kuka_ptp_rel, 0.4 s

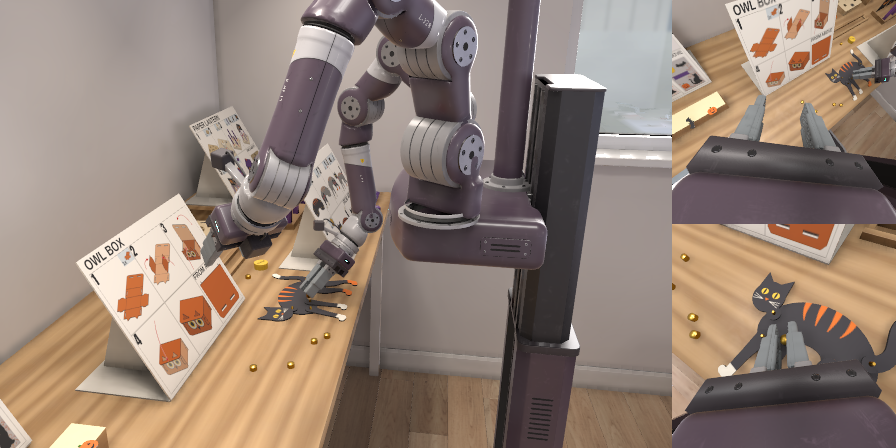R joints 24 43 84 65 125 53 -14, 361 -163 839, 56 46 -69, 64 -77 0, 14. L joints 53 10 37 107 -117 -56 -148, 371 327 1134, 54 -51 -67, -69 -72 0, 50. Torso joints 849. Base. Camera 52 1136 1478, 17 -93 -33, -98 -18 0

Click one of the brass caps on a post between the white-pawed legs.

R: PTP_REL {A1 -0.33, A2 1.61, A3 -0.01, A4 -1.30, A5 0.48, A6 0.24, A7 -0.26}
R: GRIP(0.2)
